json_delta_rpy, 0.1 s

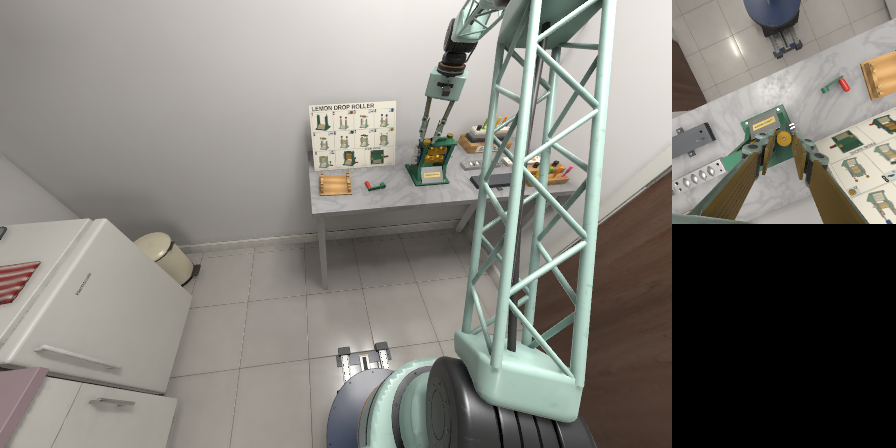R 935 -304 224, 0 0 -100, 53 85 0, 33. Base. Camera 57 201 742, 64 -8 -76, -12 -99 0

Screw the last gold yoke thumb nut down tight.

{"arm": {"position": {"x": -0.1, "y": 0.0, "z": -2.0}}}
